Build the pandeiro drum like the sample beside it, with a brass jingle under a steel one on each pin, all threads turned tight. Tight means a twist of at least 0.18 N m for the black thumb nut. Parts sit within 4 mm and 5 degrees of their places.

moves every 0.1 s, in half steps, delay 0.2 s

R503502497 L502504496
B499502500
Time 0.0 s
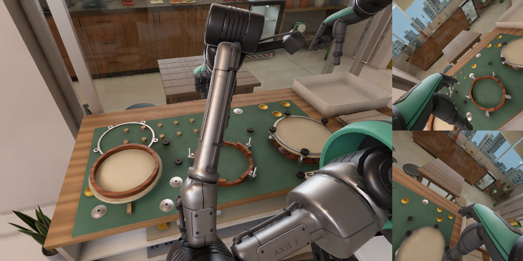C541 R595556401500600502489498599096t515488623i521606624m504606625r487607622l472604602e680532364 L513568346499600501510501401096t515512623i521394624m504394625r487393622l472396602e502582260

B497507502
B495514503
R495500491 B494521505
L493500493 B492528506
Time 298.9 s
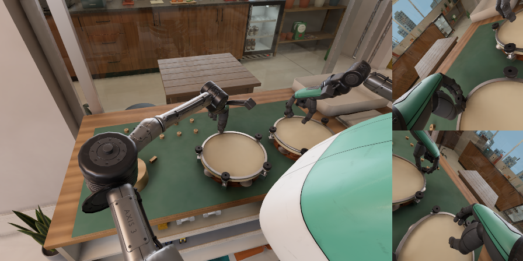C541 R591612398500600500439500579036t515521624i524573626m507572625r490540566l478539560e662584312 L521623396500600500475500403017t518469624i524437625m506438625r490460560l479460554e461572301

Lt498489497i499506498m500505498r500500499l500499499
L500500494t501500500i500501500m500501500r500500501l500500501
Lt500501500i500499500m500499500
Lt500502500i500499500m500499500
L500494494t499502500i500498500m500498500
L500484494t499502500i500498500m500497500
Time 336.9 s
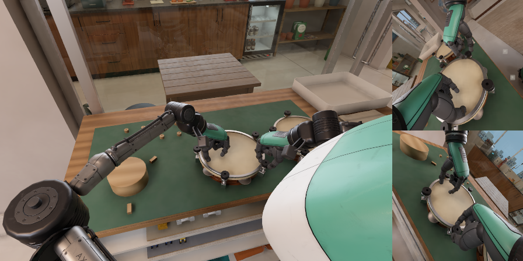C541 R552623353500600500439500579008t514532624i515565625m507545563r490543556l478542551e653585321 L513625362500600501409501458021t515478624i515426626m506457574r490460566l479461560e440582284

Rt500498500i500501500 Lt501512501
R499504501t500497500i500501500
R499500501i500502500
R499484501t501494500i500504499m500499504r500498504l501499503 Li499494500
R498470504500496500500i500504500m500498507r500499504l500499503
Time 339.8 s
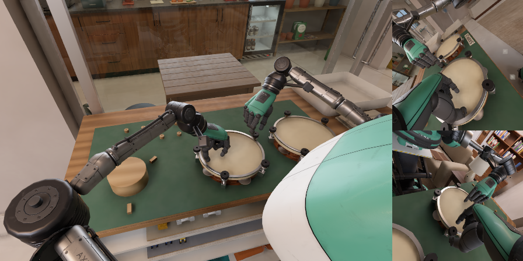C541 R553618388500600499423499437019t515523625i515571625m506543574r490541566l479539559e617588337 L513625362500600501409500458023t515480625i515427626m506457574r490460566l479461560e440582284

R496512490501494499500t500506500i500495500
R496528490504490499500 Lt500507501
R497534487504490499500t500506500i500495500 Lt500506501i500499501
Rt500505500i500495500
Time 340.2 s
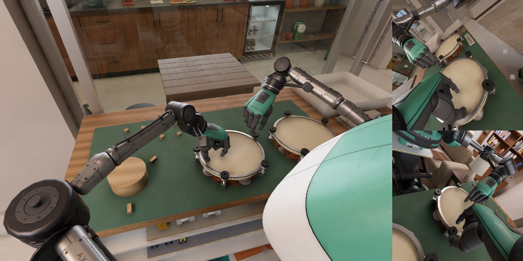C541 R553620388501600499423500436015t515526625i515569625m506543574r490541566l479539559e617589337 L513625362500600501409501458024t515480624i515427625m506457574r490460566l479461560e440582284

Rt499505500i500495500 Lt500505501
Rt500501500i500499500
Rt500505498i501495498r500500499
Rt501510497i502491497m500500497r500500497l500500498
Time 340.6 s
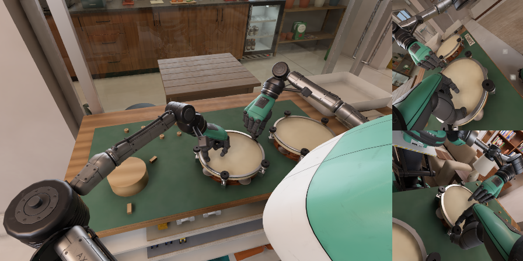C541 R553623387501600501425501434009t515530625i515565626m506543574r490541566l479539559e618590337 L513625362500600502409501458023t515480624i515427625m506457574r490460566l479461560e440582284

Rt501513496i502488497 Lt500504501
Ri501489497m500500497r500500497l501500497 Li501500500
Ri501489497m500500497r500500497
R495506491m500500497r500500497l501501498
Rt500512496i501488496m500500497r500500497l500500498 Lt499503501
Rm500500497r500500497l500500498 Li500501500
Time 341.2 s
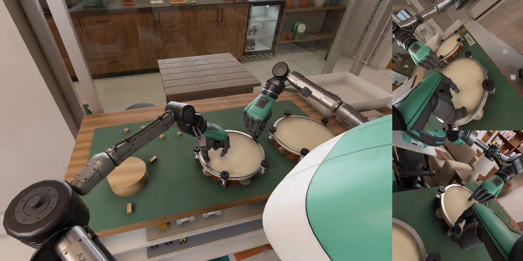C541 R553623387501600501425501434007t516532624i516564625m506543569r490541561l479540555e618590337 L513625362500600501409500458023t515480624i515427625m506457574r490460566l479461560e440582284

Rt501513496m500500497l500500498
R493504493m500500497r500501497l500501498
hold
R493504493500502500500t501516495i502486496m500501498l500501498 Lt499502501
R497506497499524501500t502523492i504479493r499501499 Li500502501
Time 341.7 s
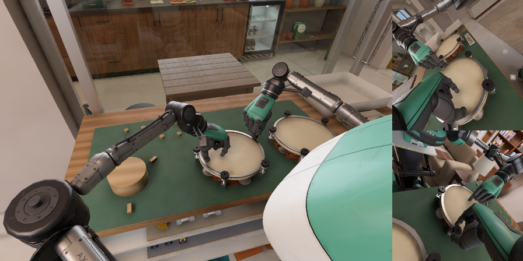C541 R553623387501600500425501434007t516531624i515563625m506544565r490541558l479540553e618590337 L513625362500600501409500458023t515480624i515427625m506457574r490460566l479461560e440582284

R499506499499550501500t502524491i504478492r499501499l500501499e516510497
R499506499500564503500m500501499
R499506499501568501500t503524491r500501499 Lt500501500
R499506501500568500500
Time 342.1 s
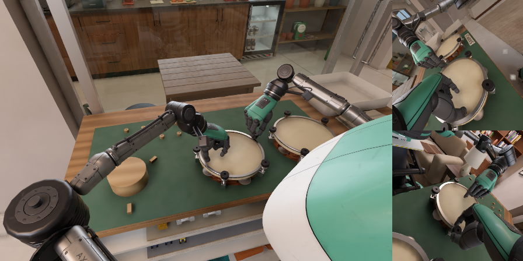C541 R553623387500600500412500452006t515532624i517562625m506545563r490542557l478541551e623591336 L513625362500600501409500458023t515480625i515427626m506457574r490460566l479461560e440582284

R499506501499568499500e525502492
R499506501499568501500
R500506503500568500500 Li501502499
R500508503500566500500
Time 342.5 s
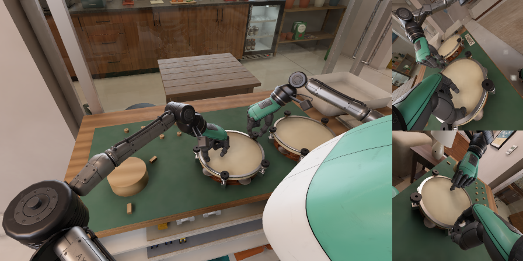C541 R553623387500600500400500503006t514532624i517563625m506545563r490543556l478542551e638591330 L513625362501600502409501458023t515479624i514427626m506457574r490460566l479461560e439582284

R501508504499566499500t506523491e503490497
R501508504499568499500 Lt500501501
R501508504499566499500 Li501504500
R504508504500552500500
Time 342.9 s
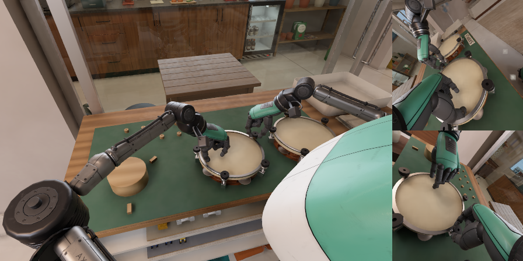C541 R552623387499600500412500547006t513533624i517563625m506545563r490543556l478542551e645588327 L513625362500600501409500458023t515479624i515426625m506457574r490460566l479461560e440582284

R504508504499536499500
R505508506500526497500t509523491 Li501505500
R505508506500524497500 Lt500501500
R501506501500498500500 Li501506500
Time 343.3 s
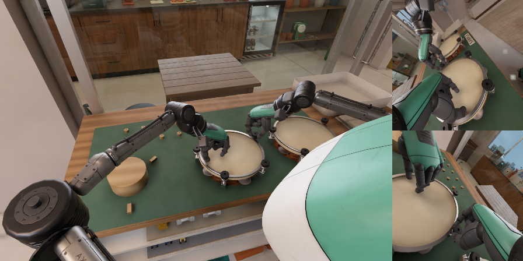C541 R552623387499600500428499569006t512533624i518563625m506545563r490543556l478542551e645587326 L513625362500600501409500458022t515478624i515426625m506457574r490460566l479461560e440582284

Rt511523491
hold
hold
hold
